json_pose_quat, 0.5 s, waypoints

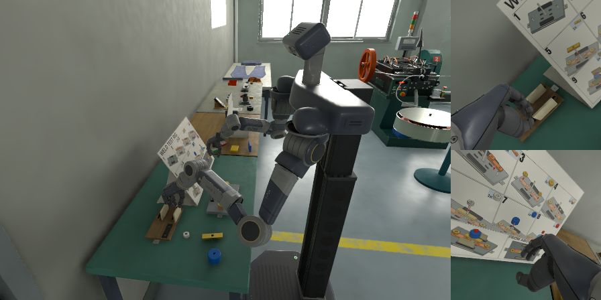R 420 -315 113, 0 0 -100, 87 -50 0, 31, tips 15 24 124, 23 70 126, 6 70 126, -10 40 66, -21 39 59. L 543 104 108, 1 0 -100, -96 28 0, 9, tips 15 -32 124, 24 -55 126, 6 -56 125, -10 -41 61, -21 -40 55. Base. Camera 279 915 805, 6 -88 -47, -100 -6 -2
{"right": {"position": [0.420, -0.315, 0.113], "rotation": [0.002, -0.865, -0.502, 0.001], "gripper": 0.031, "thumb": [0.015, 0.024, 0.124], "index": [0.023, 0.070, 0.126], "middle": [0.006, 0.070, 0.126], "ring": [-0.010, 0.040, 0.066], "little": [-0.021, 0.039, 0.059]}, "left": {"position": [0.543, 0.104, 0.108], "rotation": [0.003, -0.598, 0.801, 0.000], "gripper": 0.009, "thumb": [0.015, -0.032, 0.124], "index": [0.024, -0.055, 0.126], "middle": [0.006, -0.056, 0.125], "ring": [-0.010, -0.041, 0.061], "little": [-0.021, -0.040, 0.055]}, "base": [0.000, 0.000, 0.000]}

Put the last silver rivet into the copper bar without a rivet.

{"right": {"thumb": [0.015, 0.024, 0.125], "little": [-0.021, 0.039, 0.060]}, "left": {"position": [0.470, 0.002, 0.135], "rotation": [0.000, -0.444, 0.896, 0.001], "gripper": 0.000, "thumb": [0.015, -0.038, 0.123], "index": [0.023, -0.051, 0.125], "middle": [0.006, -0.053, 0.125], "ring": [-0.010, -0.041, 0.060], "little": [-0.021, -0.040, 0.054]}}
